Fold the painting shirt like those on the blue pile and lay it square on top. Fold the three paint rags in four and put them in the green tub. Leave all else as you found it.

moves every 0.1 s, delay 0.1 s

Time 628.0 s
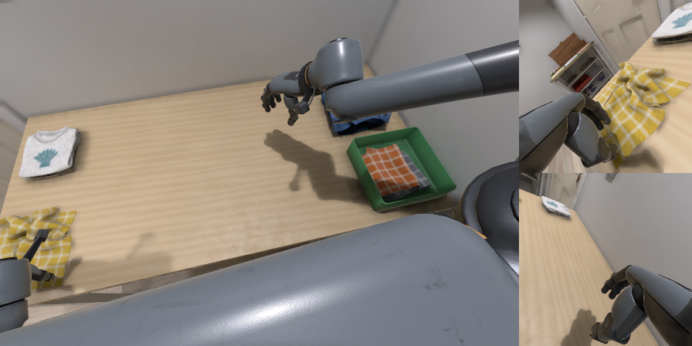C563 R515620351500600500428500569055t517511623i527582625m506582625r484583621e609536301 L367660259499600500600501497034t517478623i526428625m506428625r485428621e377538211

hold
hold
L500503500
L500506501
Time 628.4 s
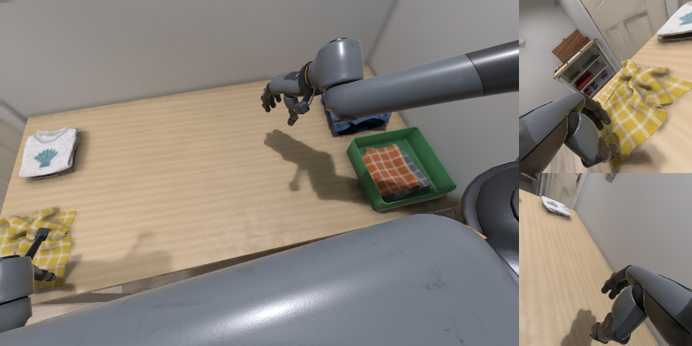C563 R515620351500600500428500569055t517511623i527582625m506582625r484583621e609536301 L367661259498600500600502500034t517478623i526428625m506428625r485428621e376539212

L500507501500499500500
L500506500
hold
hold
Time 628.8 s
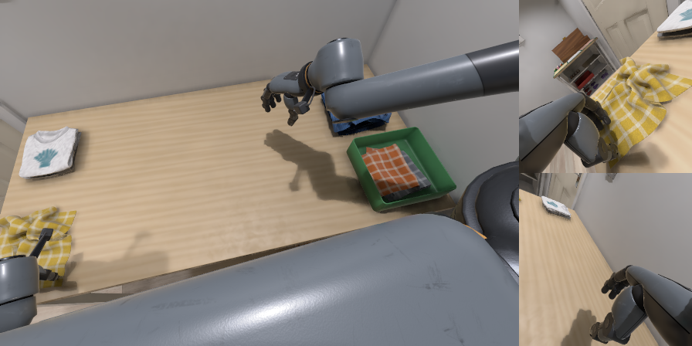C563 R515621351500600500428500569055t517511623i527582625m506582625r484583621e609536301 L367663259498600500600502501034t517478623i526428625m506428625r485428621e376541213

L500500500
hold
L500501500
L500502500
L500502500
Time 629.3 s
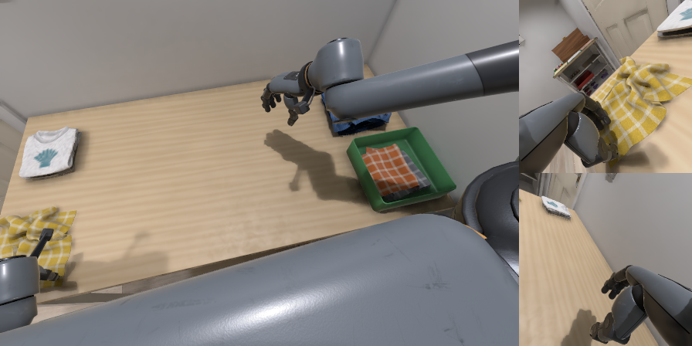C563 R515621351500600500428500569055t517511623i527582625m506582625r484583621e609536301 L367663259498600500600502501034t517478623i526428625m506428625r485428621e376541213

L501502500
L501502500
hold
hold
